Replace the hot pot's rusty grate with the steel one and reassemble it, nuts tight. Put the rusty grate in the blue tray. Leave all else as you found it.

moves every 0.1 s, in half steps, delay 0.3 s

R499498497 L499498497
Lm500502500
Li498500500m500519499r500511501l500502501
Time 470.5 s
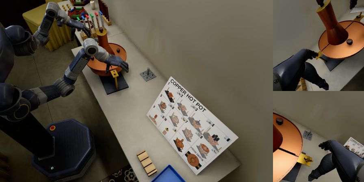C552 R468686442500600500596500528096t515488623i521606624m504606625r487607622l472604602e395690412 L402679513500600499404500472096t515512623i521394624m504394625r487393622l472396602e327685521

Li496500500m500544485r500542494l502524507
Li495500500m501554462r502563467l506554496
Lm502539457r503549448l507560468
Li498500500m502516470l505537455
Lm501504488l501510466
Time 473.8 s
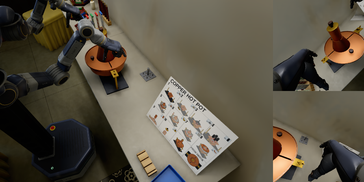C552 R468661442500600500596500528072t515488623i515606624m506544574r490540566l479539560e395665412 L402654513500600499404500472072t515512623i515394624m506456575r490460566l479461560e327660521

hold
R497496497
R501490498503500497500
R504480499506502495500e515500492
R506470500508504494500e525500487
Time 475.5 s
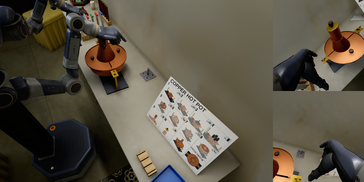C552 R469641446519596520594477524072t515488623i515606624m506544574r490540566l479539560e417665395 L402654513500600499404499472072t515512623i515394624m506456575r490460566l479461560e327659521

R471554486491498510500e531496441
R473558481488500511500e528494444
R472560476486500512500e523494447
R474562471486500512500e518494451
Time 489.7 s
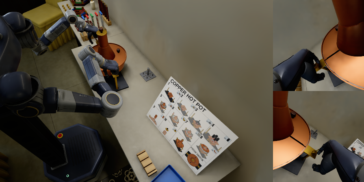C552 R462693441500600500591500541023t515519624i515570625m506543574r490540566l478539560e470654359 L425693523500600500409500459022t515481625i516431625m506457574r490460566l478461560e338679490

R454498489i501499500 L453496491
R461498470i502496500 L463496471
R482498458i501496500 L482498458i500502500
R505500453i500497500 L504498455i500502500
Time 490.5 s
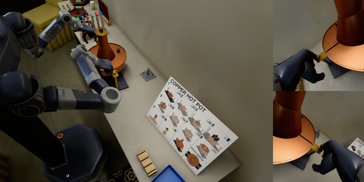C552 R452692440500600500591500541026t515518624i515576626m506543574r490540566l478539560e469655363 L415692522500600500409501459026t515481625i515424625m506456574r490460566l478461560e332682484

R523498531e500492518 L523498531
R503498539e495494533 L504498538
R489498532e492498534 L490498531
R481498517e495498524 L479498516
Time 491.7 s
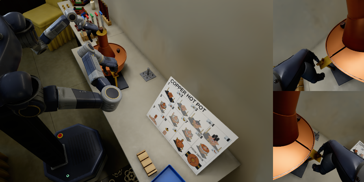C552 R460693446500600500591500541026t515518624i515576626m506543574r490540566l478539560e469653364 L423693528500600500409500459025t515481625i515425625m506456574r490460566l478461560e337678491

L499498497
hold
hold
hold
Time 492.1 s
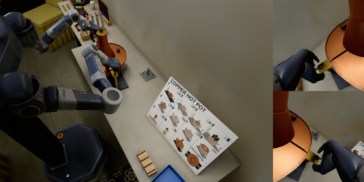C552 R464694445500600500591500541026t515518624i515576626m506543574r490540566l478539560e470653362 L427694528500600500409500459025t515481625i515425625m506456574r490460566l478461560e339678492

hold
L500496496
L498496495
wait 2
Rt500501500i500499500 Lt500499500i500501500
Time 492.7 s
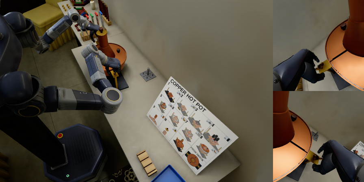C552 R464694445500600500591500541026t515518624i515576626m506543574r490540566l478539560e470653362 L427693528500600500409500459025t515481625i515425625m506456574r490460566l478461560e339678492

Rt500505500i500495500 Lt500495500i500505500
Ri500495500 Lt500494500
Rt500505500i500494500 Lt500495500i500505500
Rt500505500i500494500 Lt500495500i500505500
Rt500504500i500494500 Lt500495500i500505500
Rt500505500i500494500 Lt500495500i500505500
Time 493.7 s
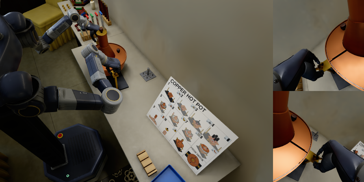C552 R464693445500600500591500541012t515527625i515565626m506543574r490540566l478539560e470653362 L427693527500600500409500459011t515472625i515434626m506457574r490460566l478461560e339678491

Rt500505500i500499499 Lt500494500i500501500
Rt500502499i501494498 Lt500497499i501504499
Rt501505498i502489497m500500499r500500499l500500499 Lt500493497i501509497m500500499r500500499l501500499
Rt501509497i503485496m500500497r500500497l501500497 Lt501490496i502514495m500500497r500500497l501500497
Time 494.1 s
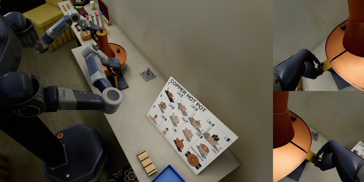C552 R464693445500600500591500541004t515533625i515561626m506543574r490540566l478539560e470653362 L427693528500600500409500459003t515466625i515439626m506456574r490460566l478461560e339678491

R499492497t501511497i502485496 L499492497t501489496i502514495
R497482496m500500497r500500497l501501497 L497482496i502513496m500500497r500500497l501500497
R493478501t501510497i501489496m500500497r500500497 L497476492m500500497r500500497
R488478506t501506498i501492497m500500497r500500497l500500498 L499476484m500500497l500500498
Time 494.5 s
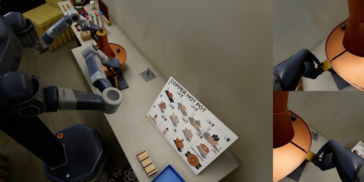C552 R464694445500600500591500541003t515534624i516559626m506544573r490540565l479539559e470653362 L427693528500600500409500459002t515465624i516440626m506456573r490460565l479461558e339678491

R479482516t501505498i501494498m500500497r500500497l500500498 L501482470m500500497r500500497l500500498
R465492532t502506498m500500497r500501498e489488546 L503492448
R454500544t502507498l500501499e483488558 L504502433m500500497r500499497l500499498
R449504551r500502499 L503504428
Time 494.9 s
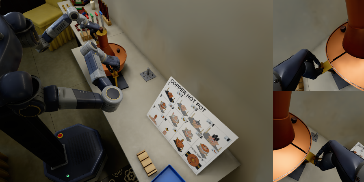C552 R463690446500600500591500541003t514533625i516558626m506544569r490540561l479540555e470651364 L427689526500600500409500459002t515465624i516440626m506456569r490460561l479461555e339676493

R459510538 L503510444m500500497r500499498l500499498
R478520518 L502520468497502501500e504520478
R492518503 L501518485e504516482
Lm500499498r500499499l500499499e501506494
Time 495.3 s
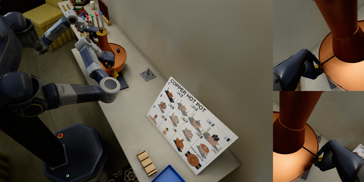C552 R454689456500600500591500541004t515532624i516558626m506544567r490541559l478541554e466650376 L427689513500600500409500459002t515465624i516440626m506456566r490459558l479460553e339679490

R499500497503500499500 L499500497
hold
Lr499499499
hold
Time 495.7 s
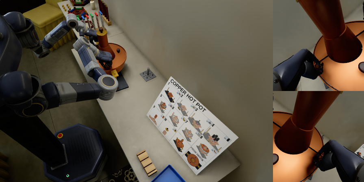C552 R451693458500600500591500541004t515532624i516558626m506544566r490542559l479541554e464651379 L428693509500600499409499459002t515465624i516440626m507456564r490459557l478459551e339682486

Rt501505499i500496499 Lt501492498i501508498r500499500
Rt500501500i500499500 Lt500498499i500502499r501500500
R499496497t500499500i500501500 L499496497t500501500i500499500
Rt500498500i500502500 Lt500502500i500498500r500501500
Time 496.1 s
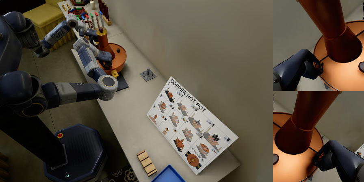C552 R451693458500600500591499541004t515532624i516558626m506544566r490542559l479541554e464651378 L428693509500600499409499459002t515465624i516440626m507455562r490458556l478458551e339682487

Rt500497500i500503500 Lt500503500i500497500
Rt500496500i499505500 Lt500504500i500496500m500500501r500500501l500500501
R499496497t500488500i499513500m500499503r500500502l500500502 L499496497t500512500i500489500m500500502r500501504l500501501
R499484497t500481500i499520500m500498504 L499484497t500519500i500482500m500501507l501502505
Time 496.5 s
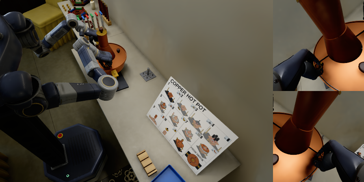C552 R451692458500600500591499541007t515530624i516560626m506544566r490542559l479541554e464651378 L428692509500600499409499460006t515467624i516438626m507455562r491458556l478458551e339682487

R503474495t500486500i500517499m500498504 L499474502503500499500t500517500r499501507l500501503
R513478486i500509499m500501505r500500502l500500502 L499476515t500510500m500500506l501501505
R527490477 L501486530m500500505r500500504l500501504
R540504468501500498500r499500502 L504504546501500498500m500501504r500500502l501501504
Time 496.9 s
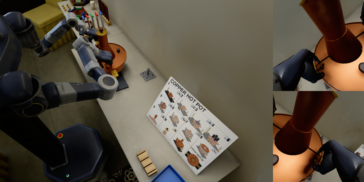C552 R451690458500600501591499541029t515515625i515577626m506542570r490542561l478541555e464650379 L428690510500600500409500460028t515482625i515423626m507456567r491459560l478460554e340681488

R544518464r499500502l500500501e518506453 L506518552l500500502
R534528472 L503526539501500498500r500500501e492496503
R519532483r500500502l500499501 L500532522m500500501e484494501
R507534490 L497534510e486502493
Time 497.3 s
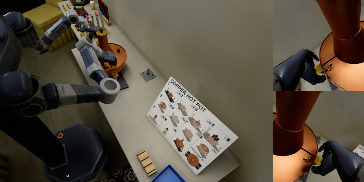C552 R458689453501600501591499541037t515511625i515582625m506544574r490542563l478541557e467650373 L429689518500600500409501460036t515489625i515418626m507457573r490460565l479461559e340678491

R501536494r500499501 L499534502
R499532497l501500501 L499532497
R499526497r500499501 L499526497
R499514497l501499501 L499514497
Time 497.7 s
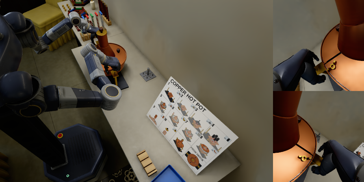C552 R462697450501600501591499541037t515511625i515582625m506544574r490542565l478540558e468653367 L429697523501600500409501460036t515489625i515418626m507457574r490460566l478461559e338678491

R499504497
hold
hold
L499494497
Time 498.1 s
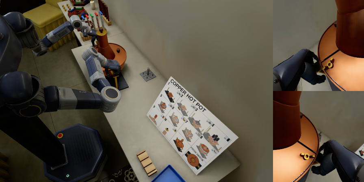C552 R462702450501600501591499541037t515511625i515582625m506544574r490540566l479539559e467656366 L429702523501600501409501460036t515489625i515418626m507457574r490460566l478461559e337680488

L499478497
L499462497
L499452497
L495448497501498498500
L484448497503498493500
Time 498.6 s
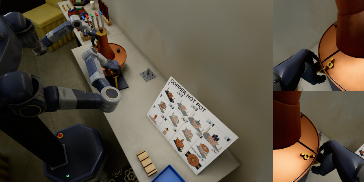C552 R462702450501600501591499541037t515511625i515582625m506544574r490540566l479539559e467656366 L429700523501600501409501460036t515489625i515418626m507457574r490460566l478461559e337679489

L467454495506496487500
L436466494513494477500e452542428
L411476491518490467500e447574370
L405482490520490463500e466578344
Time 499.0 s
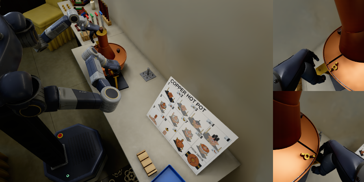C552 R462702450501600501591499541037t515511625i515582625m506544574r490540566l479539559e467656366 L428689523504600502409504459036t515489625i515418626m507457574r490460566l478461559e336675493

L412484489519490465500e506572341
L418486491518490467500e564568344
L419488492517490468500e613556363
L422488491517492470500e635536401
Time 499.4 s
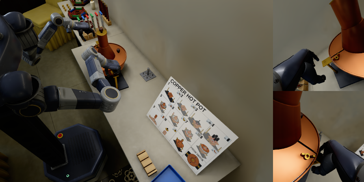C552 R461702450501600501591499541037t515511625i515582625m506544574r490540566l479539559e467656366 L412683522525596515416529455036t515489625i515418626m507457574r490460566l478461559e327688468

L433490492515494474500e621516447
L447494495510496478500
L469498496505498489500
R498498499
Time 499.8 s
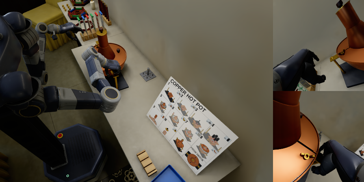C552 R462702450501600501591499541037t515511625i515582625m506544574r490540566l479539559e467656366 L395679521546583531430555455036t515489625i515418626m507457574r490460566l478461559e348701438

hold
hold
hold
hold
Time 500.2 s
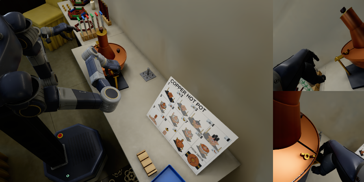C552 R462702450501600501591499541037t515511625i515582625m506544574r490540566l479539559e467656366 L388678521553576537437565457036t515489625i515418626m507457574r490460566l478461559e361701436

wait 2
L504498497499500497500
L506498496
L511500496497502496500
L512498497495502496500
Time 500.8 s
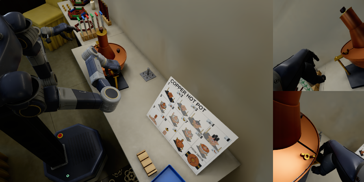C552 R462702450501600501591499541037t515511625i515582625m506544574r490540566l479539559e467656366 L388678521553577536437564457036t515489625i515418626m507457574r490460566l478461559e360701436

L515498496496502494500
L517496497496502494500e517500502
L521494499496502494500e513500504
L522494500496504494500e511500505
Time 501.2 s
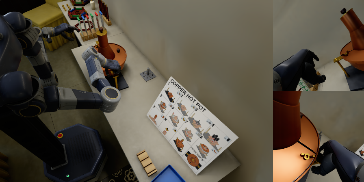C552 R462702450501600501591499541037t515511625i515582625m506544574r490540566l479539559e467656366 L391678521555576534438565456036t515489625i515418626m507457574r490460566l478461559e361701436

L526492497495504491500e513500504
L527490500495504491500e515500505
L531486500497504492500e515498510
L530482501497504492500e516498512
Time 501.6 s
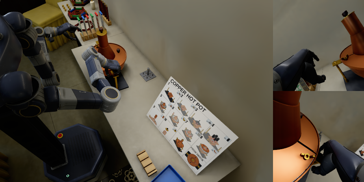C552 R462702450501600501591499541037t515511625i515582625m506544574r490540566l479539559e467656366 L396678521560574530440566455036t515489625i515418626m507457574r490460566l478461559e364701436

L532480502497506492500e515500516
L531478504498506490500e514498518
L531476504500506491500e514498518
L532472502499506493500e512498521
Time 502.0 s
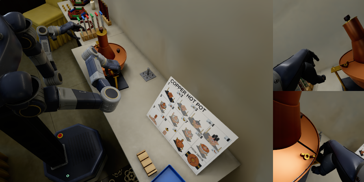C552 R462702450501600501591499541037t515511625i515582625m506544574r490540566l479539559e467656366 L403675521565571526443569455036t515489625i515418626m507457574r490460566l478461559e368701438

L531470504500506496500e510498525
L530468506503506495500e507498528
L530468508502506496500e503498530
L528468507503506499500e500498533
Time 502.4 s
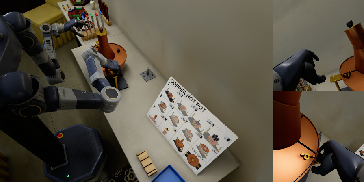C552 R462702450501600501591499541037t515511625i515582625m506544574r490540566l479539559e467656366 L410670522570568522445571457036t515489625i515418626m507457574r490460566l478461559e371700443

L526470506504506500500e496496531
L524472505504506502500e493496532
L522474504503504504500e490496535
L518478504505504504500e484496534
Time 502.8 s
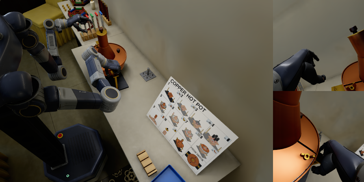C552 R462702450501600501591499541037t515511625i515582625m506544574r490540566l479539559e467656366 L417663524573566519445573460036t515489625i515418626m507457574r490460566l478461559e372700450

L516482503505504507500e481494535
L514486502504504511500e476494535
L512492503504504511500e473492533
L509498504503502512500e469492532
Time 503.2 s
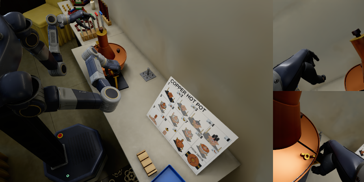C552 R462702450501600501591499541037t515511625i515582625m506544574r490540566l479539559e467656366 L422658526572567518441572464036t515489625i515418626m507457574r490460566l478461559e369699458

L507506503502502514500e468492529
L505510503502502514500e465492526
L501514503501500516500e465492523
L496520503500500518500e464492520
